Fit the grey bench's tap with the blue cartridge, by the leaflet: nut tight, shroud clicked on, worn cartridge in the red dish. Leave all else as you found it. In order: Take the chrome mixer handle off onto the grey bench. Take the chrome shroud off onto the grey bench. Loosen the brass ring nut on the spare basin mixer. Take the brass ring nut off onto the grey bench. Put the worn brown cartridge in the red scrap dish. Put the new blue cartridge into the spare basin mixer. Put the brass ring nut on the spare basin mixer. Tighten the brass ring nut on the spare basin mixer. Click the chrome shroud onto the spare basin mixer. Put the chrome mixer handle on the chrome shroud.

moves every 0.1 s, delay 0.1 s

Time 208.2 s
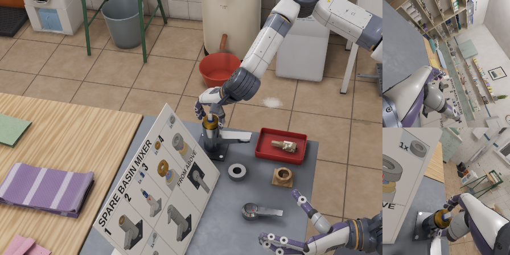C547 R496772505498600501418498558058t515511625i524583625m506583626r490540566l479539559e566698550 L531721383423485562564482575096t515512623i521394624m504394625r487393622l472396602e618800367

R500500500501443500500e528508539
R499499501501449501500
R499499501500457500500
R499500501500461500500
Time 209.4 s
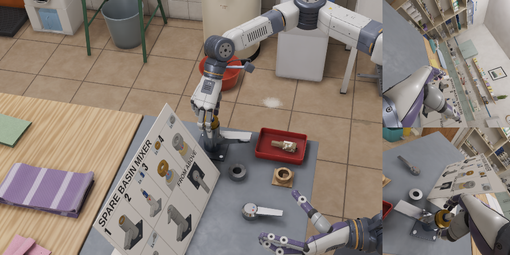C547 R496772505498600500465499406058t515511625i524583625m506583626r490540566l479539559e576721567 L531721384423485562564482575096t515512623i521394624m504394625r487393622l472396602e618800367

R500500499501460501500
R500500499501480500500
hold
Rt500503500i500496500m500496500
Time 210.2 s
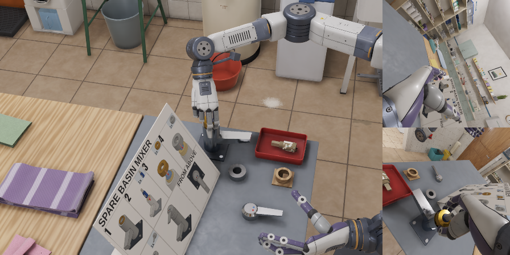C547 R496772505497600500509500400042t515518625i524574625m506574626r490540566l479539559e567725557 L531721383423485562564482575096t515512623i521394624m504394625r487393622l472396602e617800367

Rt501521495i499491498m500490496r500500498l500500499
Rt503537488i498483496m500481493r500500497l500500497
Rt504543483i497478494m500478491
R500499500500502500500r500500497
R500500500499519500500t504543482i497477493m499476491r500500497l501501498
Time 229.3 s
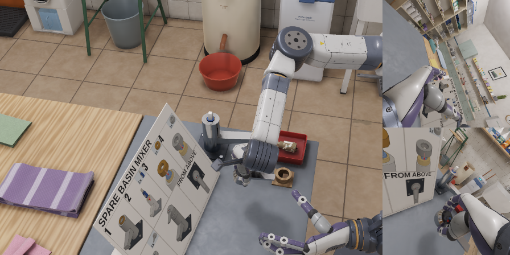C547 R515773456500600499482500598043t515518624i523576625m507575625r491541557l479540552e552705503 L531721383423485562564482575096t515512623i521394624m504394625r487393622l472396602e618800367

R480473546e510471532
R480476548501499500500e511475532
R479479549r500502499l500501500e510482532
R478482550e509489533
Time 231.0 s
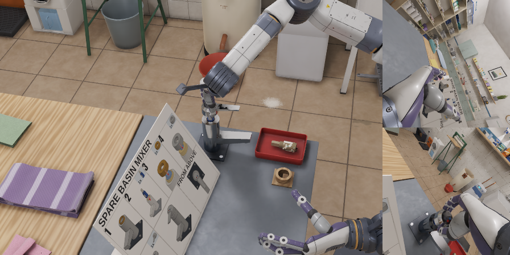C547 R496758505500600500482500598043t515518624i524576625m507575625r490543556l478542551e561692534 L531721383423485562564482575096t515512623i521394624m504394625r487393622l472396602e618800367

R500513499
R500517500500499499500
R500517500
R500513500
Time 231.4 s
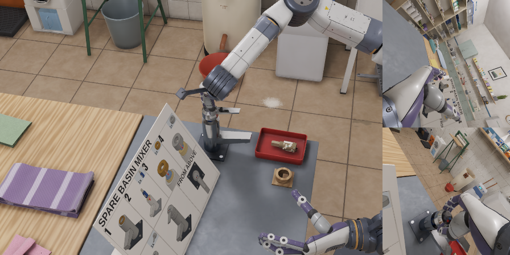C547 R496763505503600499480501598043t515518624i524576625m507575625r490543556l478542551e560694534 L531721383423485562564482575096t515512623i521394624m504394625r487393622l472396602e618800367

R500507499
hold
hold
hold
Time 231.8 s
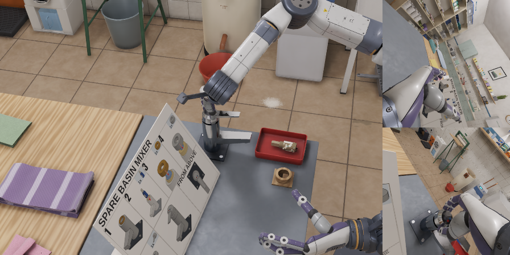C547 R496766505502600500480501598043t515518624i524576625m507575625r490543556l478542551e559696534 L531721383423485562564482575096t515512623i521394624m504394625r487393622l472396602e618800367

Rt502517497i499492499m499492498
Rt501506500i500497500m500497500
R500502500t500499500i500501500m500501500
R500501500
R500497500t500498500i500503500m500503500
R501490500t500495500i500505500m500505500
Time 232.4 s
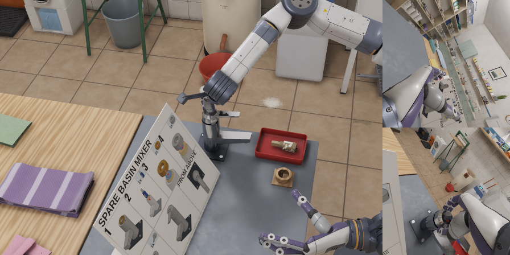C547 R496766505502600500480501598047t515516624i524577625m506577625r490543556l478542551e559696534 L531721383423485562564482575096t515512623i521394624m504394625r487393622l472396602e618800367

R501482500500499500500t500482500i500518500m500518500r500499502l500500503
R502475500501497500500t500478500i500520500m500521500r500498506l501498505e506486501
R505469500502492500500t500484500r500498505l501497506e510481504
R510466500503488499500r500497504l500498503e513478508
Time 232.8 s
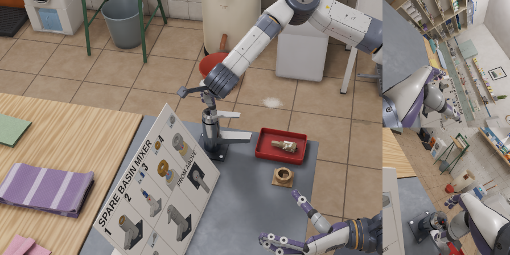C547 R497758505503600500477500597084t515497625i524596626m506595625r490541559l478541554e560693535 L531721383423485562564482575096t515512623i521394624m504394625r487393622l472396602e618800367

R516466501504485499500r500498503l500500502
R521469501505483500500r500499503l500500502
R526473501505482500500l501499503
R529477501505482499500r500500502l501499502
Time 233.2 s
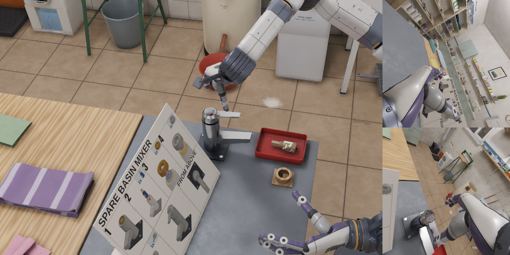C547 R503745505502600507457495590090t515494625i524599625m506599625r490539564l478540558e566685539 L531721383423485562564482575096t515512623i521394624m504394625r487393622l472396602e618800367

R531481501505483499500r500501502
R532483501505483499500e521486520
R531487501504486499500
R529491501503488499500
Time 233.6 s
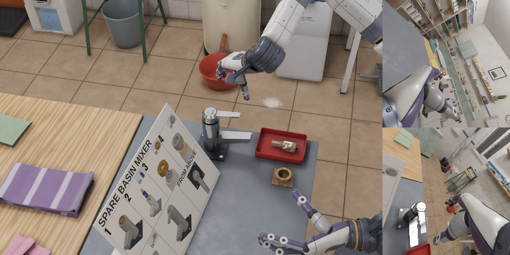C547 R515738505501599514436490577090t515494625i524599625m506599625r490540566l479539559e575679547 L531721383423485562564482575096t515512623i521394624m504394625r487393622l472396602e618800367

R522497501502492500500
R514500501501495500500
R506501500
R502501499500499499500
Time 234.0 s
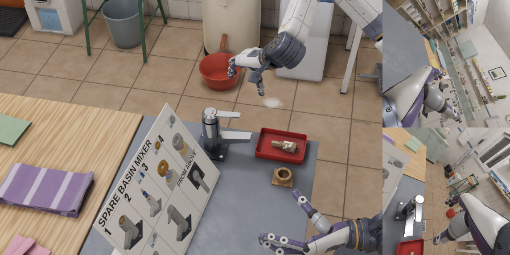C547 R523736505499599516429488569090t515494625i524599625m506599625r490540566l479539559e580677552 L531721383423485562564482575096t515512623i521394624m504394625r487393622l472396602e618800367

hold
hold
hold
hold
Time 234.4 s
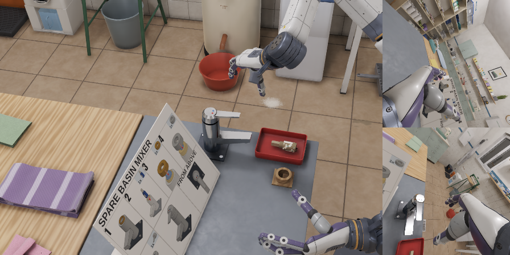C547 R524736505500599516428489569090t515494625i524599625m506599625r490540566l479539559e580678553 L531721383423485562564482575096t515512623i521394624m504394625r487393622l472396602e618800367

hold
hold
hold
hold
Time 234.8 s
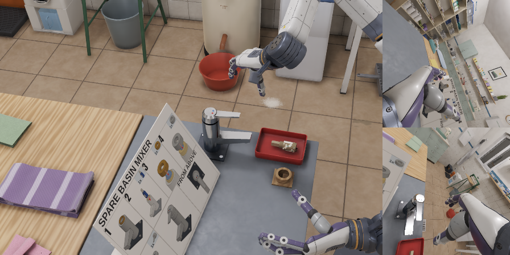C547 R524736505500599516429489569090t515494625i524599625m506599625r490540566l479539559e580678552 L531721383423485562564482575096t515512623i521394624m504394625r487393622l472396602e618800367

done
